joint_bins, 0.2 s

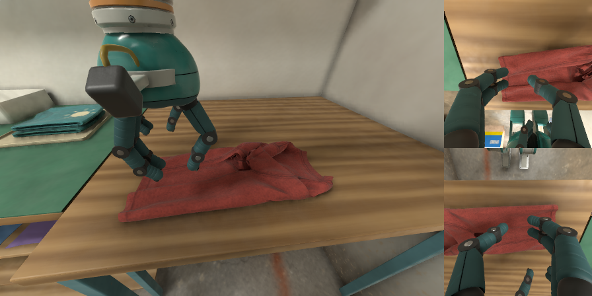R joints 93 25 -78 100 86 -85 -2, 358 54 115, 0 -1 -100, -11 99 -1, 32, tips 0 -25 145, 12 24 146, -12 24 146. L joints 86 46 -75 91 -92 84 -27, 487 116 112, 0 0 -100, 1 -100 0, 32, tips 0 25 145, 12 -24 147, -12 -24 146. Torso joints 483. Base. Head -3 36. Camera 196 -5 255, 81 -4 -58, -5 -100 0

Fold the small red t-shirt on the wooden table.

131 111 124 109 128 131 128 64 128 128 128 128 128 128 128 128 128 123 134 127 131 126 125 127 64 128 128 128 128 128 128 128 128 128 128 128 128 128 128 128
